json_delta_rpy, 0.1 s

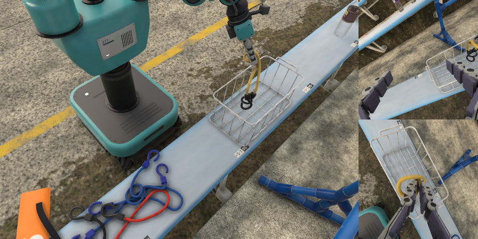R 580 250 305, 36 28 -89, 76 -64 11, 7. L 489 470 431, 86 3 -50, -13 -95 -27, 116. Camera 904 -408 877, -43 41 -81, 68 73 1

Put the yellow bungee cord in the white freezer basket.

{"right": {"position": {"x": 0.0, "y": 4.3, "z": -21.5}, "rotation": {"roll": -0.1, "pitch": 0.0, "yaw": 0.3}, "grip": 0.00}}
